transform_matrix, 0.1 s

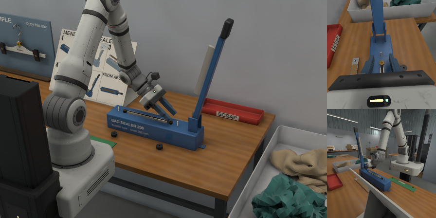R 464 -180 910, -3 -78 -63, -100 3 1, 40. Base. Camera -928 -828 1803, 78 38 -49, 43 -90 -1
matrix: -0.007 -1.000 -0.027 0.464 -0.625 0.025 -0.780 -0.180 0.781 0.012 -0.625 0.910; gripper: 0.040
base: 0.000 0.000 0.000

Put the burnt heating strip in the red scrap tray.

matrix: -0.012 -0.999 -0.034 0.465 -0.625 0.034 -0.780 -0.181 0.781 0.012 -0.625 0.903; gripper: 0.030
